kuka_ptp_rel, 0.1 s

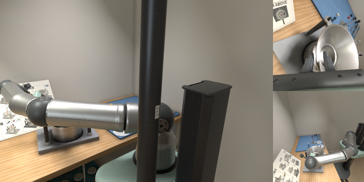R joints -57 86 -88 54 40 91 31, 640 196 163, 2 -71 -70, -48 -62 62, 24. Torso joints 590. Base. Camera -353 437 567, 72 -63 -29, -65 -76 2

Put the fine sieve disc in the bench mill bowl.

PTP_REL {A1 -0.05, A2 -0.01, A3 -0.01, A4 0.08, A5 -0.01, A6 -0.02, A7 -0.02}
